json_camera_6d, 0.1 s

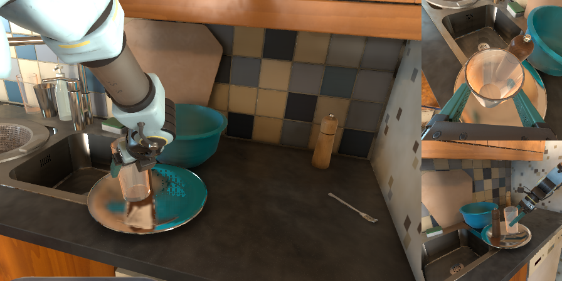R -183 62 713, -37 38 85, 83 -27 49, 68. Camera 504, 5 -90 -44
{"arm": {"position": [-0.183, 0.062, 0.713], "rotation": [-0.415, -0.884, 0.218, 0.831, -0.270, 0.485], "gripper": 0.068}}

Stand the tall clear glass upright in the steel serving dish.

{"arm": {"position": [-0.189, 0.077, 0.721], "rotation": [-0.325, -0.920, 0.217, 0.864, -0.196, 0.463], "gripper": 0.058}}
